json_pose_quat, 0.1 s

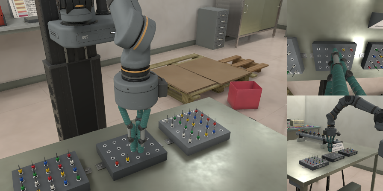R 649 -118 65, -1 0 -100, 61 -79 -1, 6. Camera 1087 -406 484, -73 51 -46, 58 81 -1
{"arm": {"position": [0.649, -0.118, 0.065], "rotation": [0.003, -0.946, -0.323, 0.004], "gripper": 0.006}}

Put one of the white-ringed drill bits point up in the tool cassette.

{"arm": {"position": [0.650, -0.118, 0.048], "rotation": [0.002, -0.946, -0.324, 0.002], "gripper": 0.000}}
